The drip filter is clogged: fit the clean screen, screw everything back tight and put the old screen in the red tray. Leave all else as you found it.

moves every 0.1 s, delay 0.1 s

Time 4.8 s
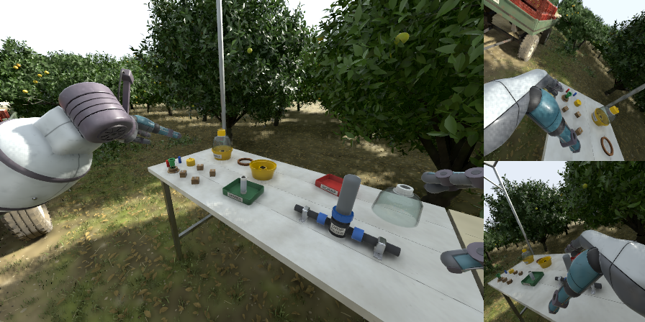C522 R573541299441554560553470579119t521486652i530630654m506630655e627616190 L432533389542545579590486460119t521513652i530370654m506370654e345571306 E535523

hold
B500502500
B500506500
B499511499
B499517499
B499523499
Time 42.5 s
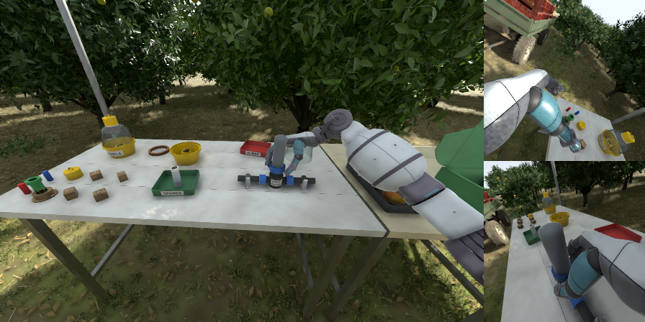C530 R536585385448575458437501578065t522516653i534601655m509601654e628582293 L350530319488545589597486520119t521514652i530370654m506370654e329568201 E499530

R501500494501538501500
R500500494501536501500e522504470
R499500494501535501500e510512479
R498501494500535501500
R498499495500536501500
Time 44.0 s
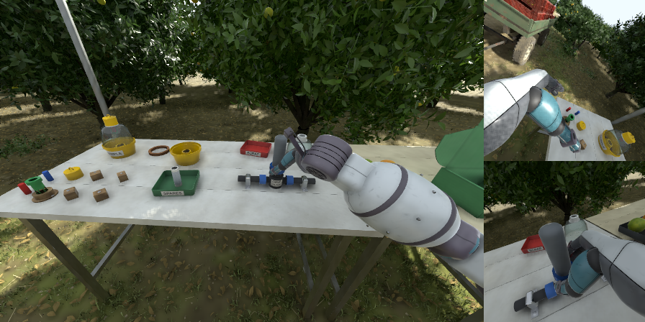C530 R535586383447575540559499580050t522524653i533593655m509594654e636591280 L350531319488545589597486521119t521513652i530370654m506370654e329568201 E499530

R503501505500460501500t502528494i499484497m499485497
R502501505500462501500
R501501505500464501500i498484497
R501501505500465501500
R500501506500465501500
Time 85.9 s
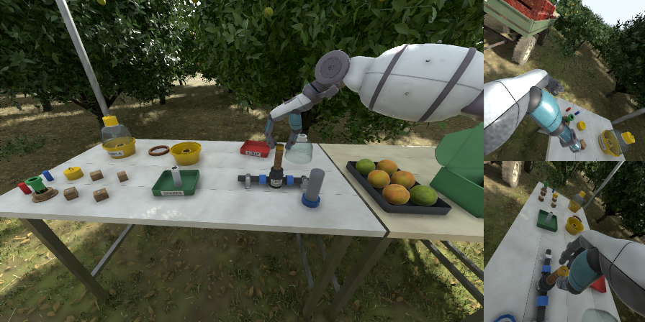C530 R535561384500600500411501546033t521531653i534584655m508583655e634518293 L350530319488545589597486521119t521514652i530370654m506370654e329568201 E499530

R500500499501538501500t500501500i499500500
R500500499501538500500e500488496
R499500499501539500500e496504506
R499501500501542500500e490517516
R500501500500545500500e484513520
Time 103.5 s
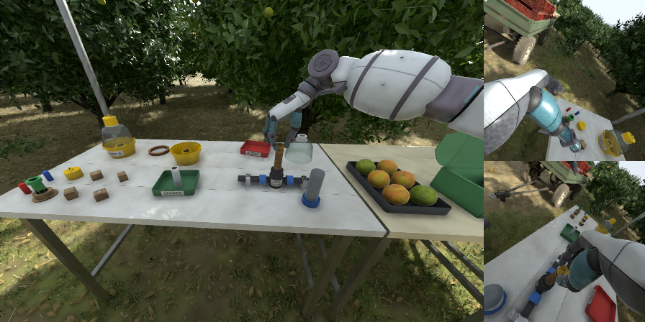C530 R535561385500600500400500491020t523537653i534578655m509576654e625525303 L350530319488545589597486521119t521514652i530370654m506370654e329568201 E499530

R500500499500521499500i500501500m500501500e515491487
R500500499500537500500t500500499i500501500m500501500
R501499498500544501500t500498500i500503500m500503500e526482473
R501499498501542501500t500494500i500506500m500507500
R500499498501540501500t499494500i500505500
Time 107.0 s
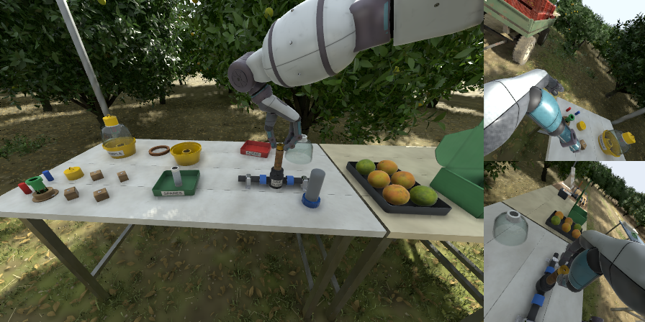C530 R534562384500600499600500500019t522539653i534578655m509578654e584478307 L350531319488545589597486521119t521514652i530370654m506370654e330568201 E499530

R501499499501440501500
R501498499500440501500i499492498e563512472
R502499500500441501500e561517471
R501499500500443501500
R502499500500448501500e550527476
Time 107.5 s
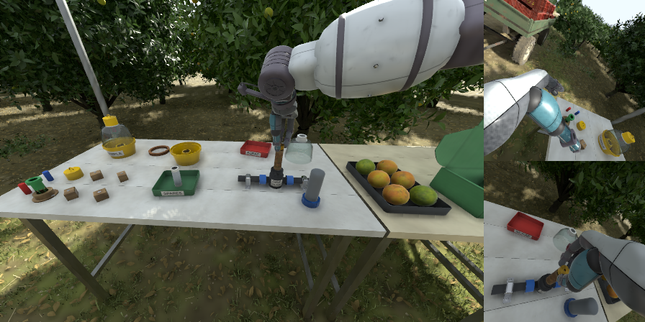C530 R534561384501600499548500588018t522539653i534577655m509578654e615487296 L350531319488545589597486520119t521514652i530370654m506370654e329568201 E499530

R502500500500454502500
R501500501500458502500
R501501501500460502500e526537494
R501500502499462502500e521546501
R501500501499463502500
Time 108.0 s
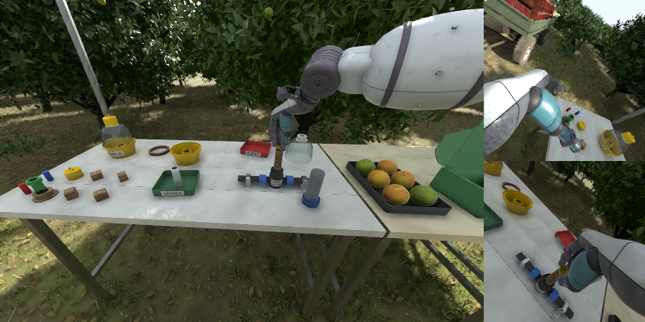C530 R534561384502600501467500594018t521539653i534577655m509578654e633501288 L350530319488545589597486521119t521514652i530370654m506370654e329568201 E499530

R501501502499462501500
R500500502499462501500
R500500502498462501500
R500500502498461501500
R500499502498458500500e480518523
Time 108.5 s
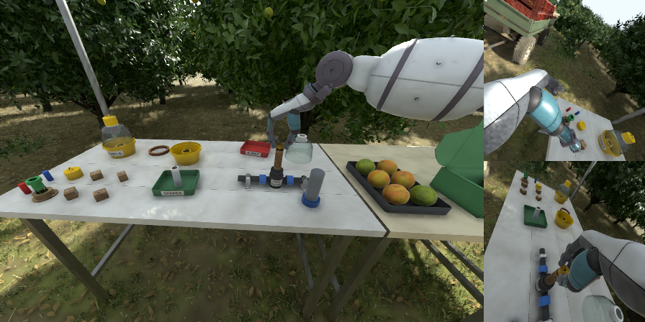C530 R535561384501600501415500552018t522539653i534577655m509578654e636517292 L350530319488545589597486521119t521514652i530370654m506370654e329568201 E499530

R499497502499455500500
R499497501499465500500e475509523
R499499501498483500500t500516495
hold
hold
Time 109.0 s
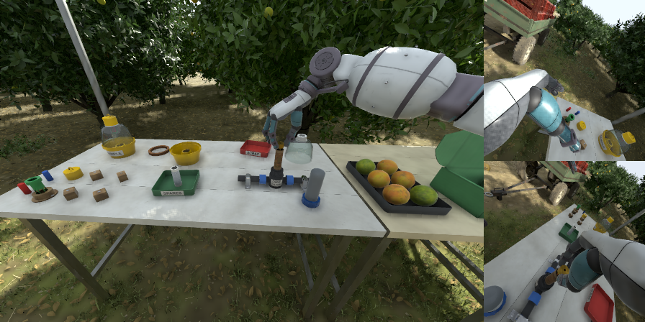C530 R535560384500600501400500493018t522539653i534577655m509578654e626524302 L350530319487545588597486521119t521514652i530370654m506370654e329568201 E499530

hold
hold
Li501500500m501500500
Li503500500m502500500
Li503500500m503500500
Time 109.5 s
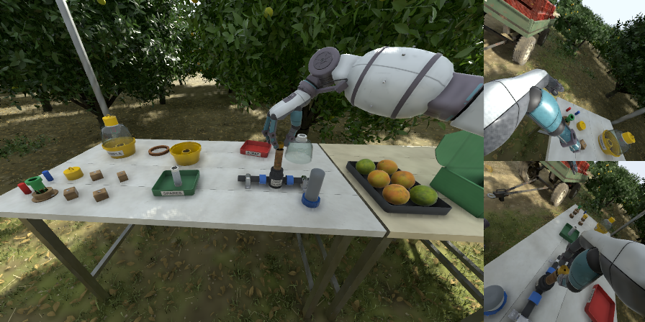C530 R535560384500600500400500493018t522539653i534577655m509578654e625524303 L350530319488545589597486521119t521514652i530371654m506370654e329568201 E499530

hold
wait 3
R499499501 L502501501500501498500i501501501
R499496501 L511506507501508489500t500497501i501506501m500504500
R499491500 L523511513503516479500t500493501i500510501m500507500
R499486500 L539511516505523467500t500490501i500511500m500510500
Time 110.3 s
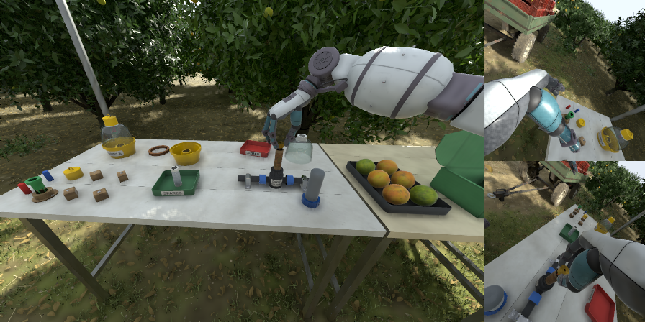C530 R535560384500600500400500493018t522539653i534577655m509578654e625524303 L352531320494545589597480517119t521513652i534373655m509371654e329569201 E499530

R502483499500502500500 L552506515507528457500t500489500m500511500
R517484496500510500500t500510497i499494498m500496498e516490485 L558494510509530452500t500490500i500506499m500511500e513540507
R536486492500520501500t500511497i499493498e533491470 L558484506510529451500t500490500i500507500m500511500
R553491488500529501500t500513497m500494498e547496455 L555476505511529451500t500490500i500509500m500511500
R562498486500534501500t501515496i498492498m500493498e551501447 L553474509510529453500t500489500i500510500m500511500
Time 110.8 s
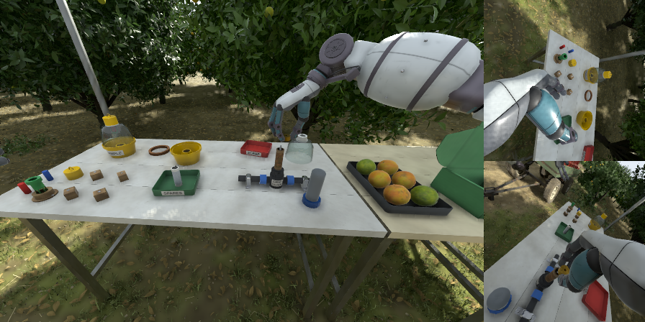C530 R541552383501600500400501507019t520539652i534577655m509579654e632520297 L380530326558513580556422472089t522497653i533388655m509388654e335586204 E499530

R564501486500536501500e548502444 L551479520508527460500t500489500i500511500m500511500
R563502487500536501500m500492497e543502443 L551488530506525469500t500499500i500500499m500501500e510517533
R563501487500536500500t502515495e537504445 L553498537504521481500t500493500i500502500m500503500e503503537
R561500487500535500500e531506449 L555504538503517491500t500499500i500502500m500503500e498490538
R553501488500530500500e523509459 L553507533502512498500t500496500i500505500
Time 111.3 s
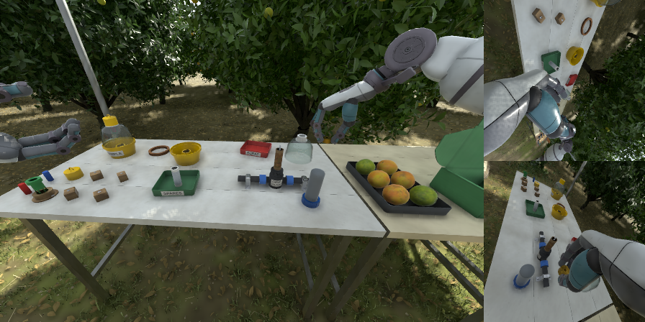C530 R574552376500600500424500565019t520539653i534577655m509579654e654521268 L408520336580461546484413454068t522486653i533397654m509398654e340597218 E499530

R544500490501525500500e517508467 L548507527502509503500t500497500i500502500e491472528
R536500492500521500500e512509476 L543509524501507505500t500501500
R526500494500515500500e508510484 L542509522501506507500t500501500e500483535
R518500496500510499500 L544509520501505508500t500494500i500504500m500504500e516507549
R512501498500507499500t503513497m499493498 L548510521502505509500t500499500i500501500m500501500e526517557
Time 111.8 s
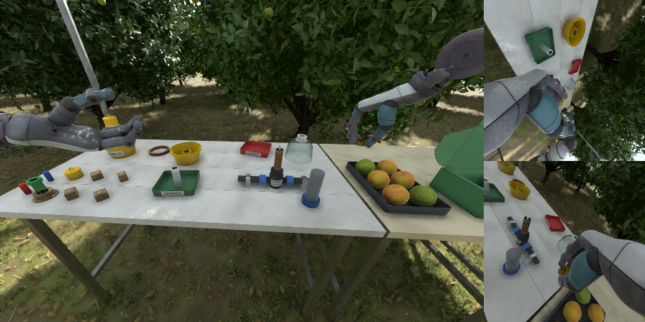C530 R596552370499600500459499591019t520539652i534577655m509579654e663526252 L433523349588463530479414454061t522483653i533401655m509402655e338587236 E499530

R506500499t502510498i499494498m499495498 L555511522503506512500t500492499i500504500m500503499e528509561
Rt502512497i499492498m499494498 L561511521504506515500t500502500i500499500m500498500
Rt502515496i499492497m500493497 L564512519504506517500
Rt502516495i498491497 L565514517505505519500i500499500
L565516516506504522500
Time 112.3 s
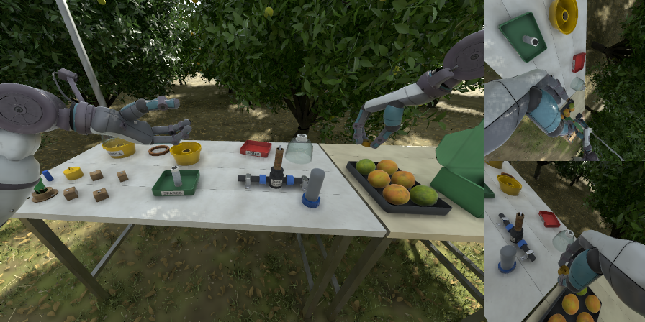C530 R599552369500600500465500594019t521539653i534577655m509578654e664526250 L462530359596481519493413451056t522480653i533403655m509404654e352589266 E499530

L565517515508503525500
L566518513510503527500
L566519512512502531500
L565520512515501536500
L561519512519499540500
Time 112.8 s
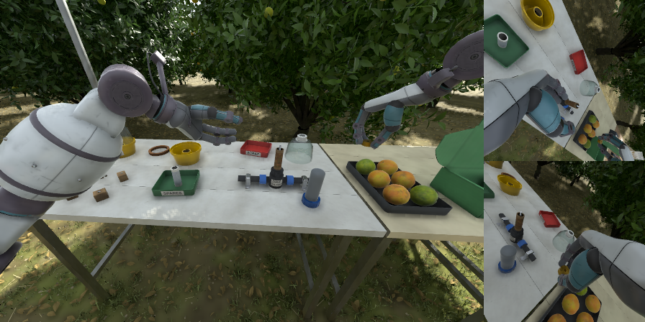C530 R599552369500600500464500593018t521539653i534577655m509578654e664526250 L496540366597523512525426437058t522481653i533403655m509403654e373578296 E499530

L554515511522497543500e557446549
L545513510524495542500e554439541
L534513510523494536500e546446530
L523518510518495526500e536467519
L514522509509497513500e522491509
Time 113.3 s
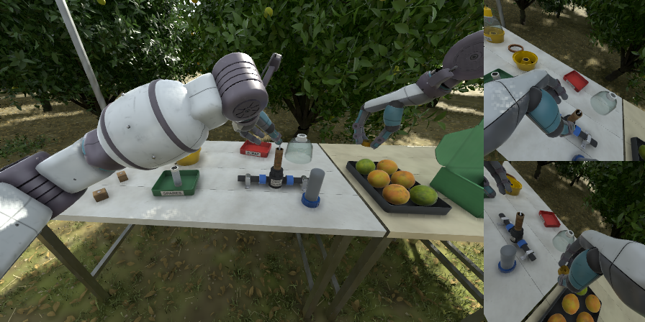C530 R599552369500600500464500593018t521539653i534577655m509578654e663526250 L520551373561571536562486423058t522481653i533403655m509403654e399552318 E499530

L508523507
L503514504
L501505501500500500500
hold
hold
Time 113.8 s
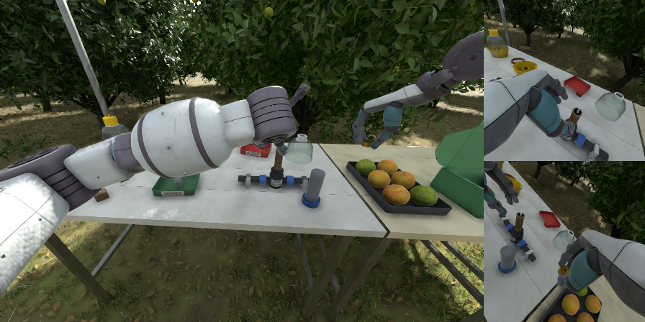C530 R599553369500600500464500593018t521539653i534577655m509578654e664527250 L525559376551574543565500424058t522481653i533403655m509403654e406551321 E499530

hold
L505508507t500498500i500501500m500501500
L511515513t500495500i500504500m500504500
L513518514t500494500i500505500m500505500
L512516511i500505500m500505500e510505503
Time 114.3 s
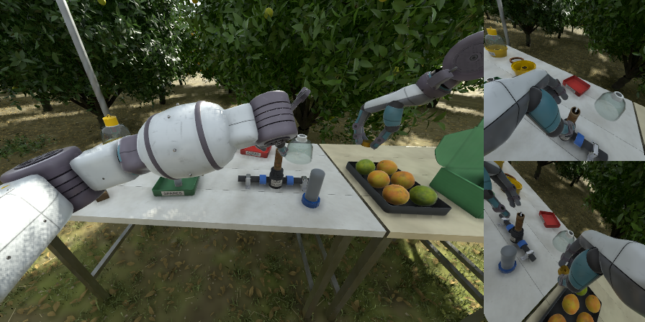C530 R599553370500600500464500593018t521539653i534577655m509578654e664527250 L527562379551575543565500424055t522480653i533404655m509404654e408553321 E499530

L509514508t499500500i500501500m501500500
L507511506t500496500i500502500m500502500
L504507504t500499500
Lt500498500m500501500
L501500500t500493499i500504499m500504499
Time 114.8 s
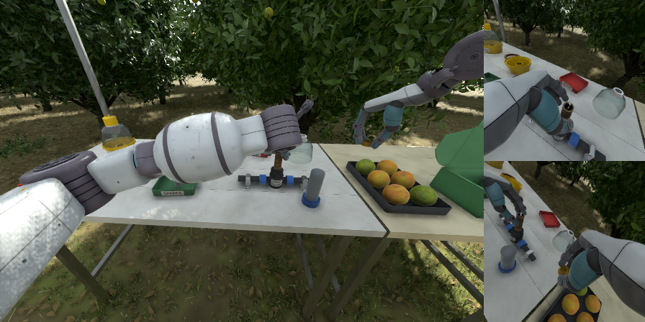C530 R599552369500600500464500593018t521539653i534577655m509578654e664526250 L531568383551575543565500424045t522474653i533409655m509409654e412556322 E499530

Lt500498500i500502500m500503500
Lt500496500i500505500m500506500
Lt500495500i500507500m500507500
Lt500491500i500510500m500510500
Lt500489500i500511500m500510500
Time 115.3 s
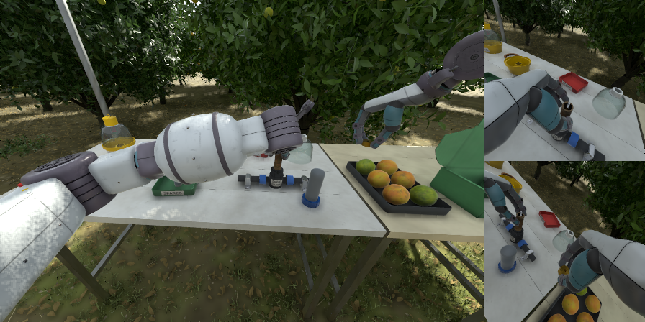C530 R599552369500600500464500593018t521539653i534577655m509578654e664526250 L531568383551574543565500424033t522469653i533415654m509415654e412556322 E499530

Lt500498500i500501500m500501500
Lt501494498i499501499m500500499
Lt501489496i499504498m500502498
hold
Lt501489497i499509498m500506498
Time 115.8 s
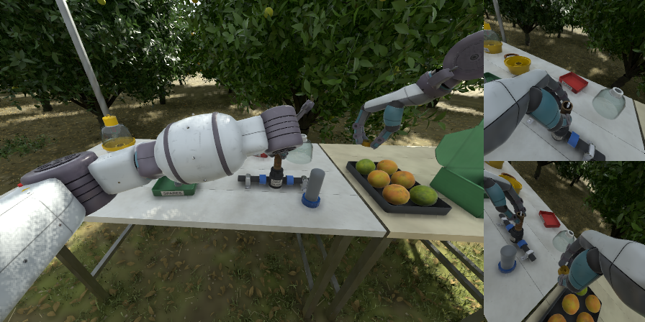C530 R599552369500600500464500593018t521539653i534577655m509578654e664526250 L531568383551574543565500424021t522462653i533419655m509422654e412556322 E499530

hold
hold
L500493500
L500484500m499504499
L500471500e502483502
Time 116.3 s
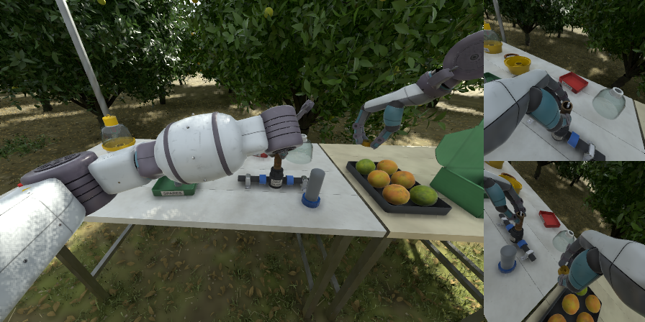C530 R599552369500600500464500593018t521539653i534577655m509578654e664526250 L531567383551574543565500424020t521462652i533420655m509423653e412555322 E499530

L500463500e504477503
L500456500e504474503
L500456500e506475503
Rt503516496 L500455501e505473502
L499460503
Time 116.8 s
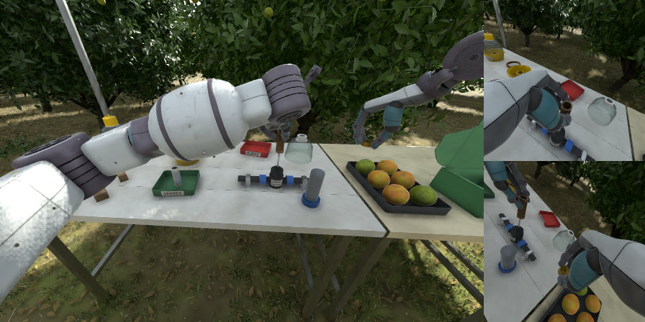C530 R599553369500600500464500593018t521539653i534577655m509578654e664527250 L531548383551574543565500424020t521462652i533420655m508423654e414545324 E499530

L497467517
L495478533500501500500
L493492549500502500500e500497500
L491504559501502500500e500501500
L490510563501502499500e503505501
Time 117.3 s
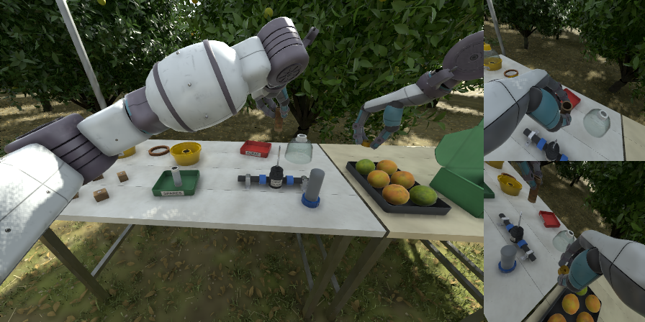C530 R599552369500600500464500593019t521539653i534577655m509578654e664527250 L530534395551575542563500423020t521462652i533420655m508423654e417537324 E499530

L490511562501502499500e507507502
L490511562501502499500e511507503
L491511562502502500500e516505504
L490513562502502500500e518503504
L490516560e521503504
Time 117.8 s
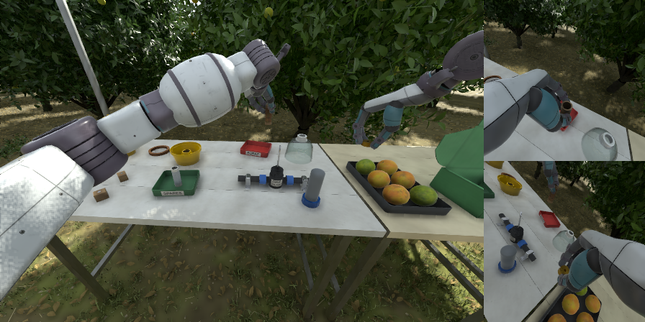C530 R599552369500600500464500593019t521539653i534577655m509578654e664526250 L526539427553575539560499420020t521462652i533420655m508423654e422539326 E499530

L491522556501501499500e523507504
L493530550501501499500e523511503
L494540539502501500500e518516503
L496546527e511520501
L497551515501500500500
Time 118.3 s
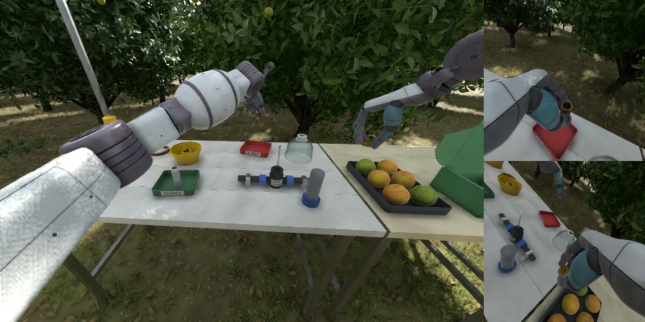C530 R599552369500600500464500593019t521539653i534577655m509578654e664526250 L522551454555575537557499418020t521462652i533420655m508423654e434542327 E499530

L498552506
L499552501
L500549500e496526497
L501538499e498518498
L500527499t503489498m500505498e498513498
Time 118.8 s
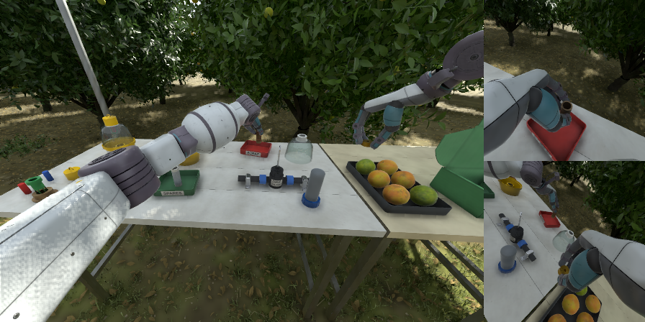C530 R599552369500600500464500593019t521539653i534577655m509578654e664526250 L521577458555575538557500418020t521462652i533420655m508423654e434555327 E499530

L500517499e499509498
L500515500e501507499
L500508500
hold
L500502500
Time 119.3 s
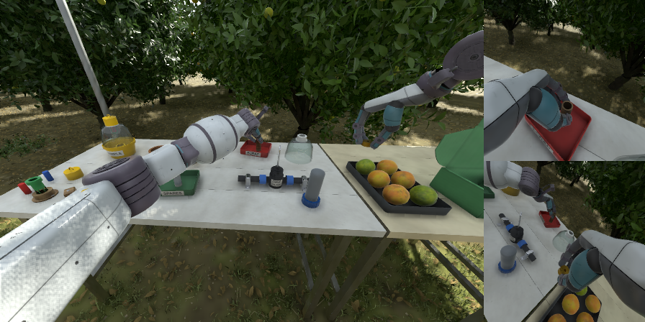C530 R599552369500600500464500593019t521539653i534577655m509578654e664526250 L521587458555574538557500418020t522463653i533421655m509423654e434560326 E499530

hold
Lt501491498i499506498m500503499
Lt500497499i500502499m500501499
Lt500501500i500499500m500499500
hold
L500501500t500501500i500499500m500499500
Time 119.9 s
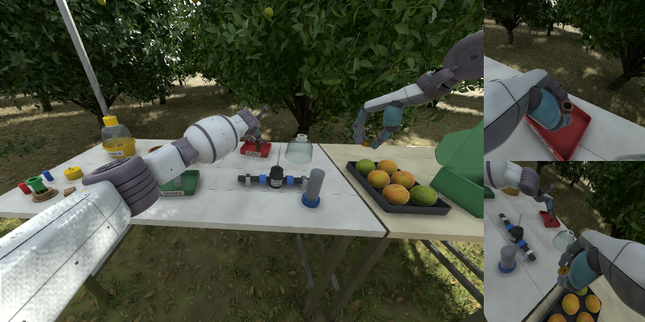C530 R599552369500600500464500593019t521539653i534577655m509578654e664527250 L521587458555574538557500418022t522464653i534420654m509423653e434560326 E499530

Lt500501500i500499500m500498500
Lt500503500i500497500m500496500
Lt500507500i500494500m500492501
Lt499509500i500491500m500490501
Lt499508500m500491501
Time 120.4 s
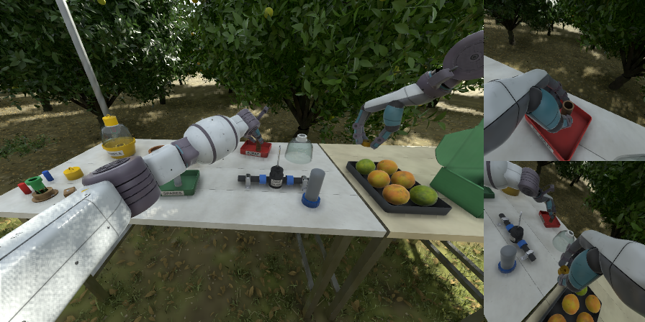C530 R599552369500600500464500593019t521539653i534577655m509578654e664526250 L521587458555575538557500418030t522467653i534416655m509418654e434560326 E499530

hold
hold
hold
hold
L499497500
Rt502517495i499492498m500494498 L495483497
